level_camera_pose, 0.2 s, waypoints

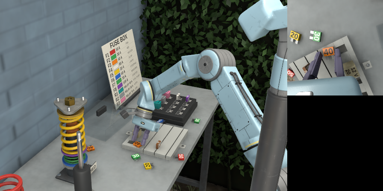R -25 780 1202, -29 88 -37, -78 0 63, 35. Base. Camera 819, 0 44 90, 100 -1 0
R494695551471588463422500563035 B500500500

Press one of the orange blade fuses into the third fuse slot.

R493694550485597480422501563035
